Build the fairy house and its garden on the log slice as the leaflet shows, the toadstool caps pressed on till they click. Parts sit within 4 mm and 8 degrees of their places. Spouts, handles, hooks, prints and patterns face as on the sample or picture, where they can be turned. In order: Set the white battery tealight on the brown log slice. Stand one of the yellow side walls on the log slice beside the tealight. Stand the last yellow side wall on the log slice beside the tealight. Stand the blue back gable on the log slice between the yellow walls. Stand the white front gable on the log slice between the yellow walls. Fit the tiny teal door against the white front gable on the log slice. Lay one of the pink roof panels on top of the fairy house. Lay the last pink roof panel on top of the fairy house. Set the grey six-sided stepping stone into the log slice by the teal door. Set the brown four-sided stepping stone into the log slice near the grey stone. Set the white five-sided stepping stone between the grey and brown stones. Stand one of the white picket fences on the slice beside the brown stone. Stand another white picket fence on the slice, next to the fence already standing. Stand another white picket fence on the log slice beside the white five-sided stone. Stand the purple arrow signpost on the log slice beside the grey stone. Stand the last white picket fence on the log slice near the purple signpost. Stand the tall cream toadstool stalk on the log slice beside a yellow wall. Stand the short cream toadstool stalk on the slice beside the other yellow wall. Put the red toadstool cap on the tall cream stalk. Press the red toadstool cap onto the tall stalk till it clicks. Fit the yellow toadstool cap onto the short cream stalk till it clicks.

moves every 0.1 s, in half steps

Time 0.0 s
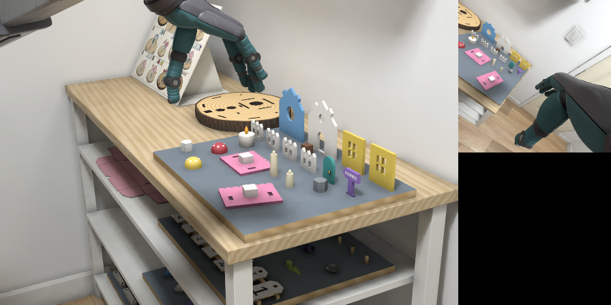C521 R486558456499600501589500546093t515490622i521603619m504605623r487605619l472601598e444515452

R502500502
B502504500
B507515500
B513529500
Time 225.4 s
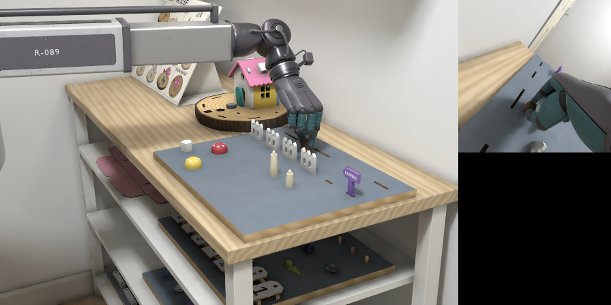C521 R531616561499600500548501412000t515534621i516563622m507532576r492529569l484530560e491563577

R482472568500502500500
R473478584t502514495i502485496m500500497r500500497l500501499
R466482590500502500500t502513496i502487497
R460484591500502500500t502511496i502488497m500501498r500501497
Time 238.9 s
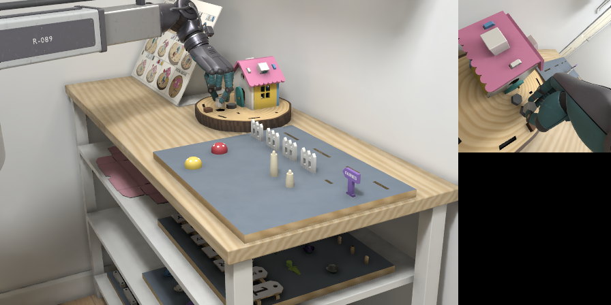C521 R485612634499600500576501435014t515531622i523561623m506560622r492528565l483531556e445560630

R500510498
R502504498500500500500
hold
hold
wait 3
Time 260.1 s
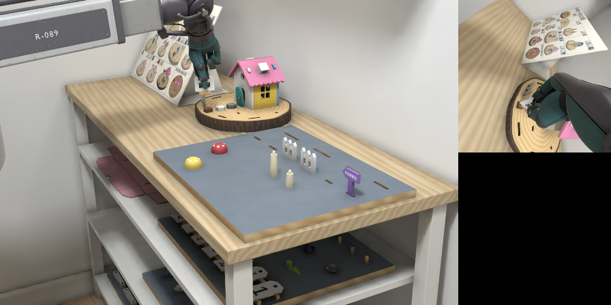C521 R475600629516598492489510599000t515539621i523554621m507553622r492528564l483531557e452549591

R504496566498464500500
R508496566496464501500
R511496567496466501500
R513498567496466499500
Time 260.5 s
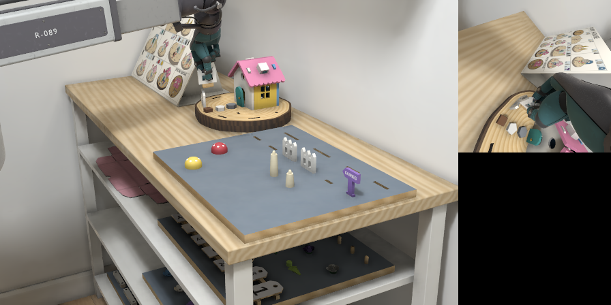C521 R476600642518598493465513593000t515539621i523554621m507553622r492528564l483531557e460547607

R515500568496466499500
R517502570496468501500
R520514572496474501500
R519528570498482500500
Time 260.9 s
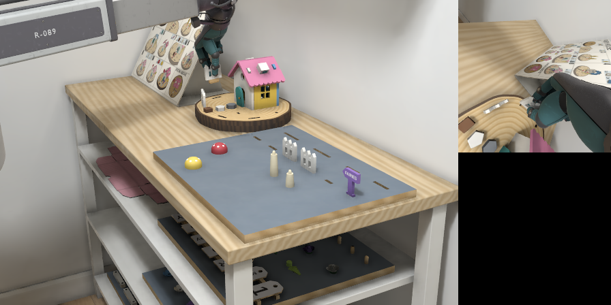C521 R480602660520598493443517580000t515539621i523554621m507553622r492528564l483531557e469548625

R512542543500490500500
R505550513t501514494r499501498
R502538500
R502522498
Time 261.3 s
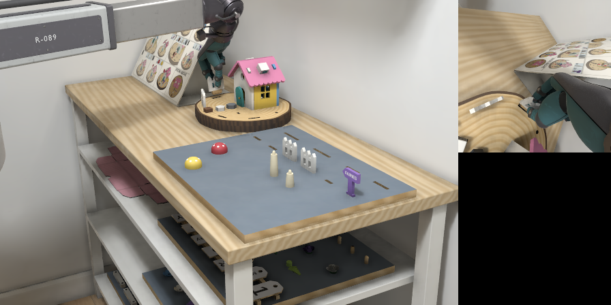C521 R481611664520598494441517579000t515539621i523554621m507553622r492529564l483531556e471555631

R502510498
hold
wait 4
R502498498
R501498496
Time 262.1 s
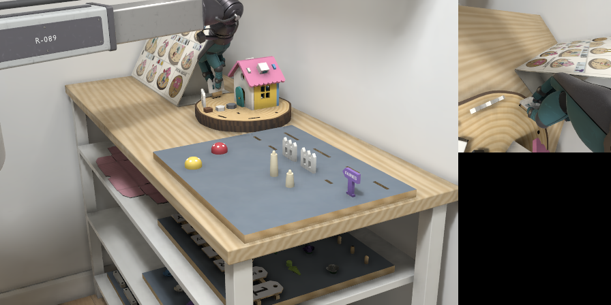C521 R481612664520598494441517579000t515539621i523554621m507553622r492529564l483531556e471557631

hold
hold
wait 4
R504500499508500509500
R506502499515500515500
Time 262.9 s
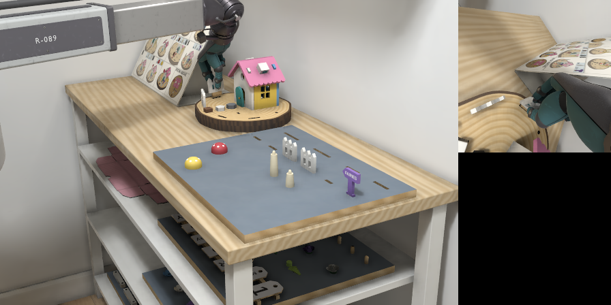C521 R481612664519598495441515579000t515539621i523554621m507553622r492529564l483531556e473557629

R506502497510500512500
hold
hold
R502498500
hold
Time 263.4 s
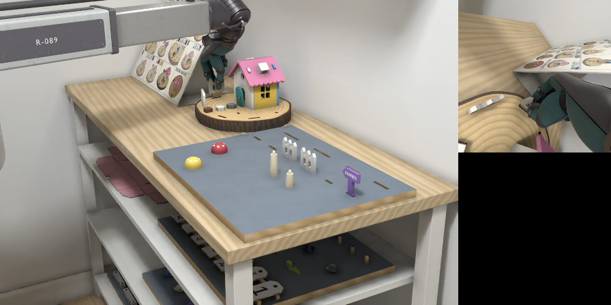C521 R481612664512599501440507580000t515539621i523554621m507553622r492529564l483531556e475559628

hold
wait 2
R502500498502500502500
R502502498
R502504500502498502500
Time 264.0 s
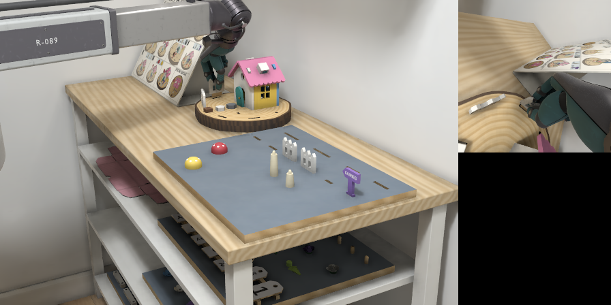C521 R481612664511599502440506580000t515539621i523554621m507553622r492529564l483531556e476559627

R500504500
R500504498
R502506498
R502506500
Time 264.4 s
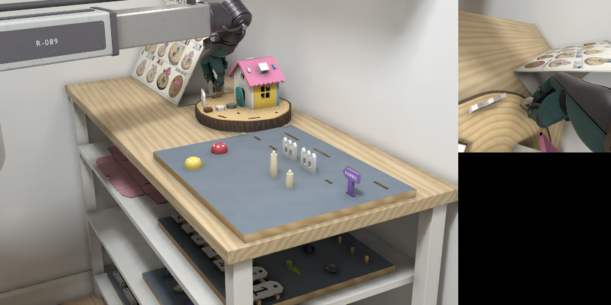C521 R481613664511599503439505579000t515539621i523554621m507553622r492529564l483531556e476560627

R502506500
R502508500
R502512500
R502512498
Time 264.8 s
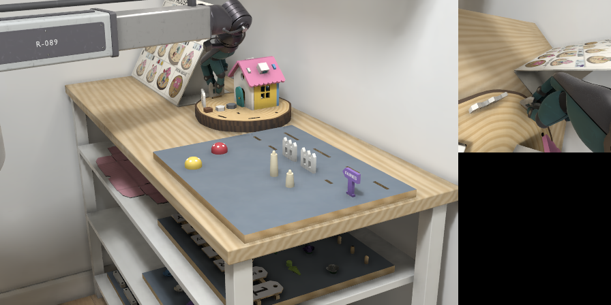C521 R481615664511599503439505579000t515539621i523554621m507553622r492529564l483531556e476562627

R502514498
R502514500
hold
Rt500514494m499494497
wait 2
Rt501510496i499495498m500496498r500500499
R502504500t500502500i500499500m500499500r500500499l501500500
R502502500t500499500i500501500m500501500r499500500l499500500
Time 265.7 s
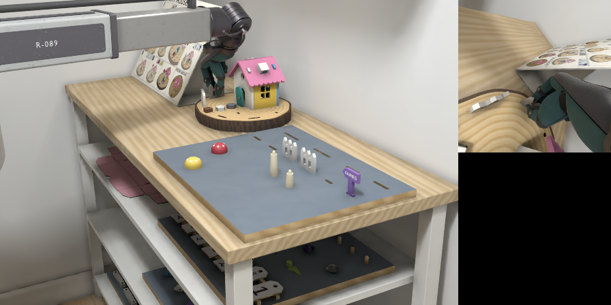C521 R481616664511599503439505579000t514539621i523554621m506553622r492529564l483531556e476563627

Rr499500500l499500500
R502500500t500500499i500501500m500501499r500500499l500500501
R502494498t500499500i500501500m500501500r501500500l501500500
R500478498t500497500i500504501m500504500
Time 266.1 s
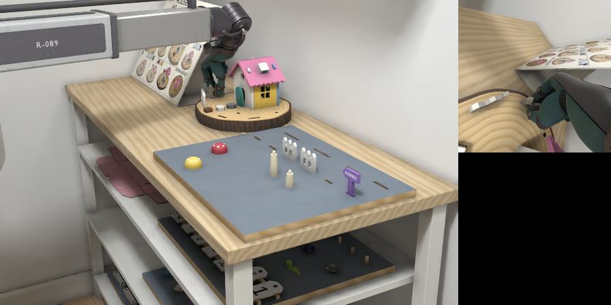C521 R481616664511599503439505579004t514536621i524556621m506555622r492529564l482531556e476563627

R497462493t501492500i500508501m500510501r500500503l501499504
R492452469500506500500t501491500i500510501m500513500l500500509
R487448443500512502500m500509500r499501509l500501510
R484462424503522504500i500505500m500504500l500501506
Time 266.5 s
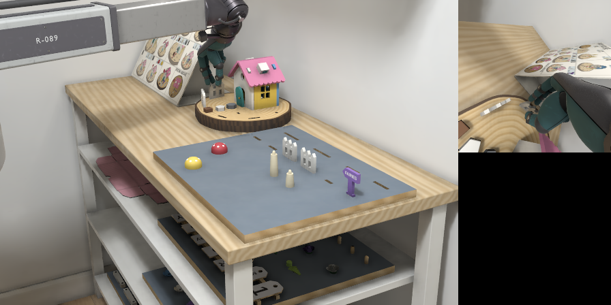C521 R479606657511599502443504582024t515528621i524566623m506567622r492529570l482531563e473554620

R486476413505532503500l500501504
R488486413503536504500r500501503
R492490416503536504500r500501503l500501502
R496494415503536504500r500501503l500501502
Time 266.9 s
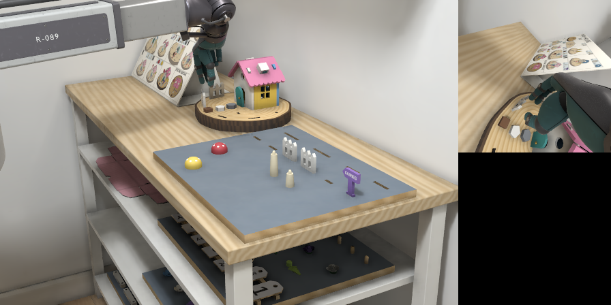C521 R476602641509600503463501593026t515527621i524568623m506568622r492530575l482532567e463552599

R496496415501536504500l500501504
R501496416501536504500
R505496418502536502500l500500501
R511498417500538502500l500500501
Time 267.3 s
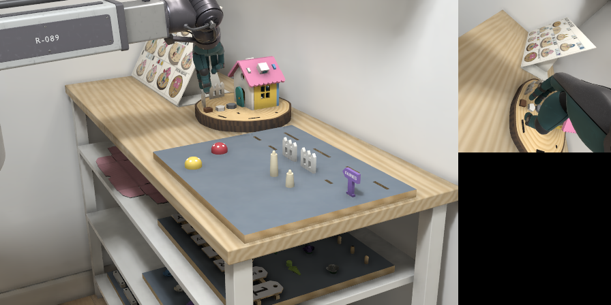C521 R476601622507600502490498599026t515527621i524568623m506568622r492531578l482533570e455552581

R515500418501538504500
R519500419501536504500
R524500420500536502500
R530502421500536502500
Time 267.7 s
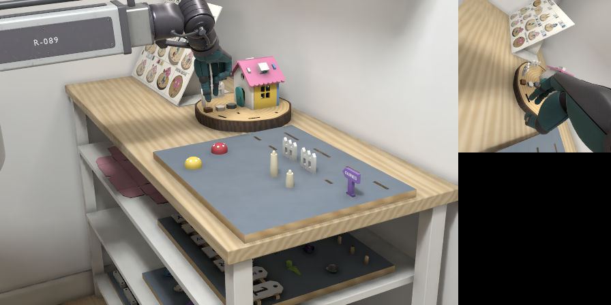C521 R479601604505600502519497598026t515527621i524568623m506568622r492531578l481532570e451552565

R535504424500536502500
R541504425500538502500
R546504428500538502500
R548506432498536502500
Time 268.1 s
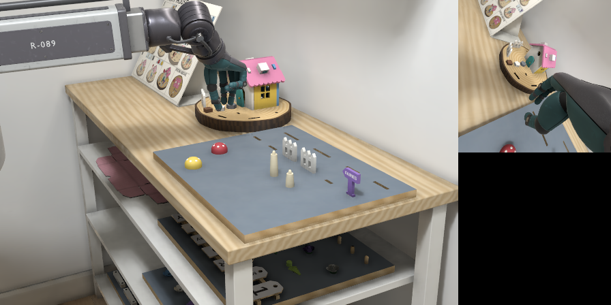C521 R487602587504600502546497589026t515527621i524568623m506568622r492531578l481532570e452553553

R551508435498536502500
R556508439500538502500
R558508442498538502500
R561510446498536502500
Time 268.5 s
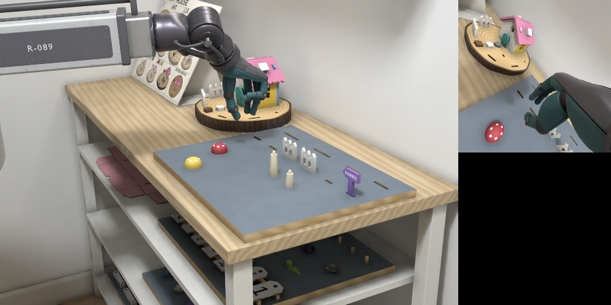C521 R500603571502600501572498570026t515527621i524568623m506568622r492531578l481532570e457554546

R565512447498536502500
R573514446498536502500
R576518449498532500500
R565526457498522500500
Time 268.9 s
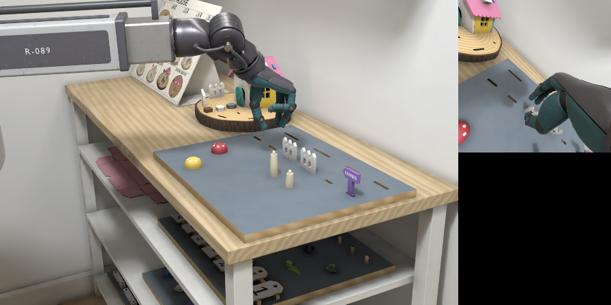C521 R515606559500600500588500548026t515527621i524568623m506568622r492531578l481532570e467556541

R549532470500510500500
R530532484
R511522496
R502512502
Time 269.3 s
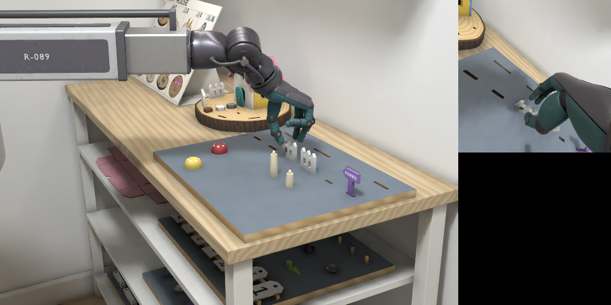C521 R522613555500600501590500544026t515527621i524568623m506568622r492531578l481532570e474561538

hold
hold
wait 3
R500502502
hold
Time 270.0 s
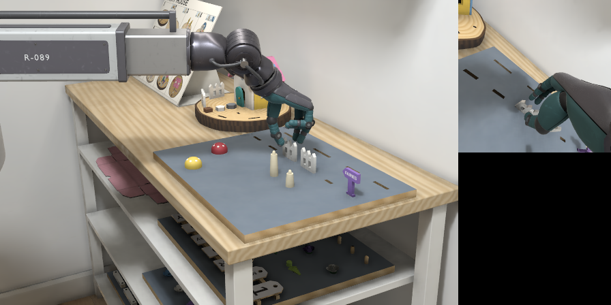C521 R522613555500600500590500544026t515527621i524568623m506568622r492531578l481532570e473561538

hold
hold
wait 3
R502510500498502500500t500502500i500497500m500497500
R500520500t500504500i500495500m500496500
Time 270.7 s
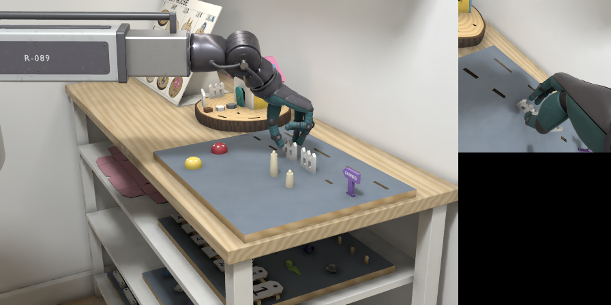C521 R522615555500600500590500544024t515528621i524567623m506567622r492531578l481532570e473562539

R500522500m500496500
R502518500t500503500i500495499m500496500
R502514500t500503500i500495499m500496500
R500510502t500503500m500496500
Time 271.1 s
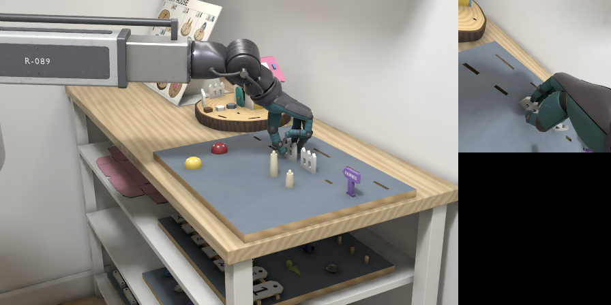C521 R522618555500600499590500543015t515531621i524561622m506562623r492531578l481532570e473565539

Rt500503500i500499500m500496500
R502500500t500503500m500496500
Rt500504500m500496500
Ri500499500m500496500
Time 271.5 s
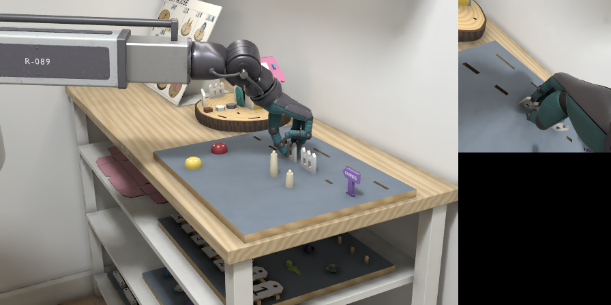C521 R522619555500600499590500543008t515535622i524560622m506557623r492531578l481532570e473566539

Rt500504501m500496501
Rt500504501m500496501
Rt500502500i500496499m500500499
Rt500499499i500496499m500501499
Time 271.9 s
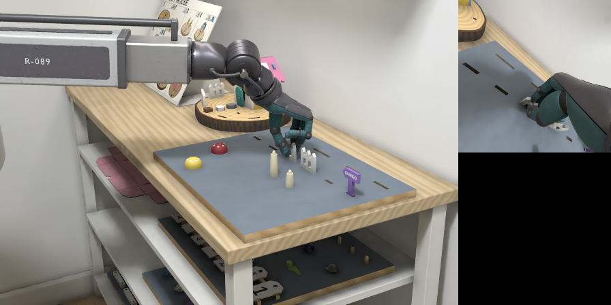C521 R522618555500600499590500543003t515538623i524557622m506555623r492531578l481532570e473566539

Ri500496499
Ri500497499
Ri500497499
Rt500505499i499499500m500498499l501500500
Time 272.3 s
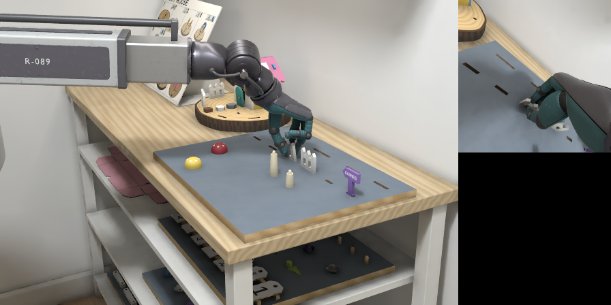C521 R522619555500600499590500543004t515536622i524554621m506555623r492531578l481532570e473566539

Rt501511497i499498500m499495498r500499497l501499497
Rt501509497r500499496l502499496
Rt501508497i499495499r500499496
Rt501510496i499494498m500495498r500499496l502500496
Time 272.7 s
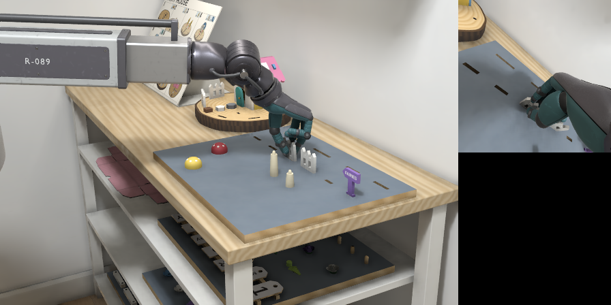C521 R522619555500600499590500543001t515538622i523555621m506554622r492530575l483531567e473566539

Rt501511496r500499496l501499496
R500498500t501512496i499493498m500494498r500499496l501499496
R500484502t501513495m500494497r500499496l501499496
R497468507r500499496l501500496
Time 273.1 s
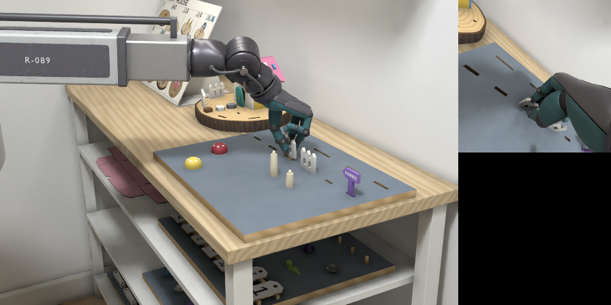C521 R521616555500600499590500543000t515538622i524553621m506553622r492529570l484530561e473564539

R484462534500496502500i498494498r500499496
R467464563500492502500m499494497r500499496l500500498
R457470583498488502500r500500496l500500498
R452476590498486502500t502515494i498494498m499493497
